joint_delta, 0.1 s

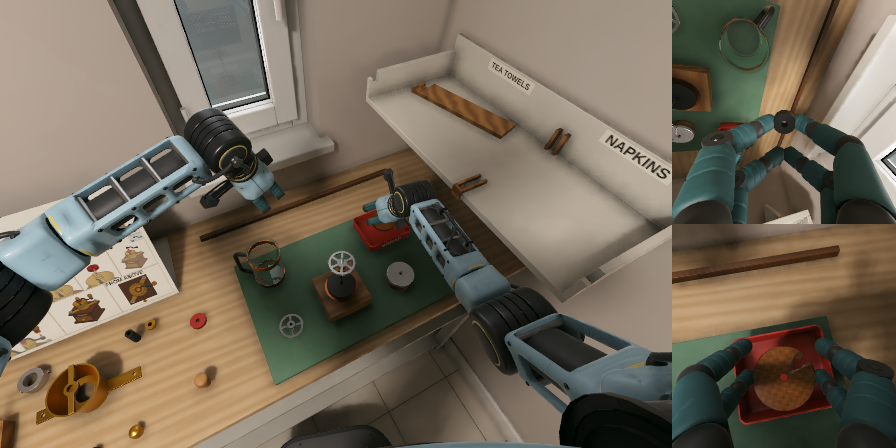R joints 29 9 -16 57 15 -51 91, 642 -223 84, 53 7 -85, 12 -99 0, 62, tips 19 -39 131, 19 39 131, -19 40 132, -19 -40 131. L joints 64 25 -69 88 -130 78 88, 587 61 278, 40 -13 -91, 80 53 28, 15, tips 19 16 131, 19 -15 131, -19 -6 128, -19 6 128. Torso joints 889. Base. Camera 128 -12 760, 59 -10 -80, -16 -99 0

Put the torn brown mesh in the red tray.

R510488498440499546491501t500500500i500500499m500492499r500509499 L500500500500500500500485t500489496i500518492m500508496r500492496 B500500500
